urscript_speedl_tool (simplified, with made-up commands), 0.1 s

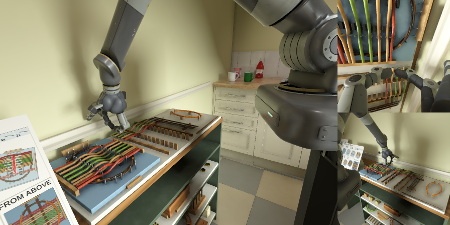R -238 289 696, -14 96 24, -81 -25 53, 5, tips 0 -15 158, 30 124 157, 0 13 160, -30 125 157. Base. Camera 390, -1 31 95, 100 4 0

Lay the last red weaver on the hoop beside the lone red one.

speedl(in_tool([-0.234, -0.007, 0.023, 0.00, 0.00, 0.00]), a=5)
rq_move(247)
set_thumb([0.000, 0.000, 0.000])
set_index([0.000, 0.000, 0.000])
set_middle([0.000, 0.000, 0.000])
set_ring([0.000, 0.000, 0.000])
set_base([0.000, 0.000, 0.00])
